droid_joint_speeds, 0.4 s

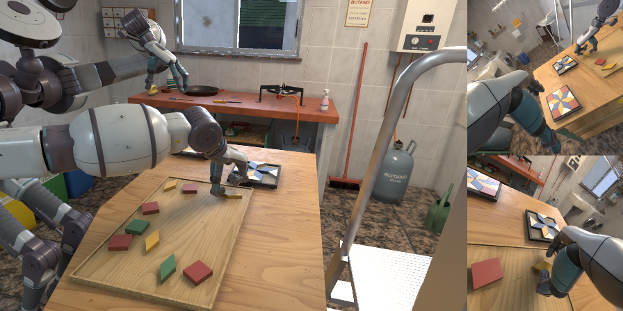R joints 126 40 -89 81 104 -54 -22, 895 -115 27, 2 4 -100, 52 85 5, 20, tips 24 30 133, 26 86 136, 8 55 92. L joints 142 66 -68 136 86 -98 68, 550 220 245, 0 0 -100, -100 0 0, 119, tips 22 14 152, 30 -130 154, 6 -130 154. Torso joints 282. Camera 1055 -839 445, -19 90 -38, 97 22 4

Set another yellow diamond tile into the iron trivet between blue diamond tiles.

[-0.04, 0.00, 0.00, 0.00, -0.02, 0.03, -0.01, 0.86, 0.000, 0.008, -0.001, 0.000, -0.009, -0.004, 0.000, 0.000, -0.003, 0.00, 0.00, 0.00, 0.00, 0.00, 0.00, 0.00, 0.00, 0.000, 0.000, 0.000, 0.000, 0.000, 0.000, 0.000, 0.000, 0.000, 0.001]
